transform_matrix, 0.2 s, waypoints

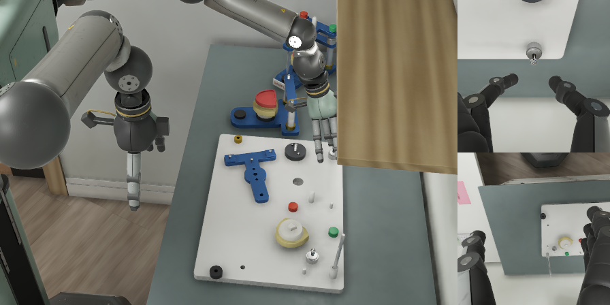R 351 -135 378, 0 0 -100, 0 100 0, 126, tips 0 -75 145, 23 74 147, 0 74 147, -23 74 147. L 750 311 97, 36 -4 -93, 12 99 1, 40, tips 0 29 145, 23 -102 129, 0 -28 146, -23 -101 131. Base. Camera 585 -939 1223, -6 72 -70, 100 9 0
right matrix: -1.000 0.001 -0.003 0.351 0.001 1.000 0.000 -0.135 0.003 0.000 -1.000 0.378; gripper: 0.126; thumb: 0.000 -0.075 0.145; index: 0.023 0.074 0.147; middle: 0.000 0.074 0.147; ring: -0.023 0.074 0.147
left matrix: -0.924 0.122 0.362 0.750 0.116 0.993 -0.037 0.311 -0.364 0.008 -0.931 0.097; gripper: 0.040; thumb: 0.000 0.029 0.145; index: 0.023 -0.102 0.129; middle: 0.000 -0.028 0.146; ring: -0.023 -0.101 0.131
base: 0.000 0.000 0.000

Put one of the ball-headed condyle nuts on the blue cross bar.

right matrix: -1.000 0.001 -0.001 0.351 0.001 1.000 0.000 -0.135 0.001 0.000 -1.000 0.378
left matrix: -0.921 0.106 0.375 0.753 0.102 0.994 -0.030 0.309 -0.376 0.010 -0.927 0.088; thumb: 0.000 0.029 0.144; index: 0.023 -0.102 0.130; middle: 0.000 -0.029 0.146; ring: -0.023 -0.103 0.129
